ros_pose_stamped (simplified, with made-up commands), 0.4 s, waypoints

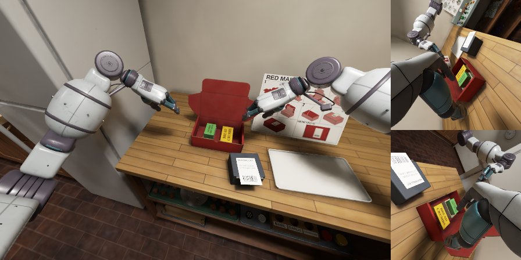R 683 -272 186, 40 12 -91, -19 98 4, 50, tips 21 10 153, 21 107 155, 9 54 93. L 720 104 202, 35 -30 -89, 41 90 -14, 51, tips 21 -9 153, 21 -106 155, 8 -54 93. Base. Head -2 44. Camera 194 -2 593, 71 -2 -70, -3 -100 0
right_pose: {position: {x: 0.6834, y: -0.2725, z: 0.1855}, orientation: {x: -0.089, y: 0.973, z: 0.040, w: 0.209}}
right_gripper: {position: 0.0502}
right_thumb: {thumb_x: 0.0211, thumb_y: 0.0097, thumb_z: 0.1533}
right_index: {index_x: 0.0213, index_y: 0.1067, index_z: 0.1548}
right_middle: {middle_x: 0.0089, middle_y: 0.0539, middle_z: 0.0925}
left_pose: {position: {x: 0.7200, y: 0.1039, z: 0.2025}, orientation: {x: 0.190, y: 0.953, z: -0.114, w: 0.208}}
left_gripper: {position: 0.0507}
left_thumb: {thumb_x: 0.0212, thumb_y: -0.0091, thumb_z: 0.1532}
left_index: {index_x: 0.0212, index_y: -0.1062, index_z: 0.1545}
left_middle: {middle_x: 0.0084, middle_y: -0.0542, middle_z: 0.0932}
base: {forward: 0.0000, left: 0.0000, turn_left: 0.000}
head: {pan: -0.029, tilt: 0.776}

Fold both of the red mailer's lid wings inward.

right_pose: {position: {x: 0.6872, y: -0.2908, z: 0.1871}, orientation: {x: -0.157, y: 0.954, z: 0.048, w: 0.250}}
right_gripper: {position: 0.0506}
right_thumb: {thumb_x: 0.0211, thumb_y: 0.0096, thumb_z: 0.1533}
right_index: {index_x: 0.0213, index_y: 0.1069, index_z: 0.1548}
right_middle: {middle_x: 0.0089, middle_y: 0.0540, middle_z: 0.0926}
left_pose: {position: {x: 0.7592, y: 0.0468, z: 0.1931}, orientation: {x: 0.334, y: 0.909, z: -0.110, w: 0.225}}
left_gripper: {position: 0.0508}
left_thumb: {thumb_x: 0.0212, thumb_y: -0.0088, thumb_z: 0.1532}
left_index: {index_x: 0.0212, index_y: -0.1064, index_z: 0.1545}
left_middle: {middle_x: 0.0083, middle_y: -0.0545, middle_z: 0.0936}
